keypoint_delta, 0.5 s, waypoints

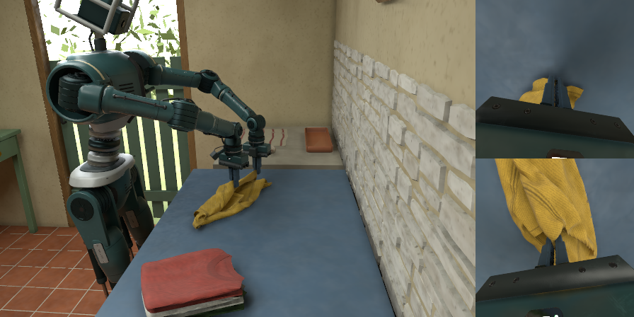R -36 581 1416, 0 100 0, -78 0 63, 5. L 56 604 1603, -1 100 0, 90 1 -44, 4. Base. Camera 1449, -1 32 95, 100 4 0

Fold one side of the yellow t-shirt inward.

R491432477494500502503500499 L494440505504499498495499502
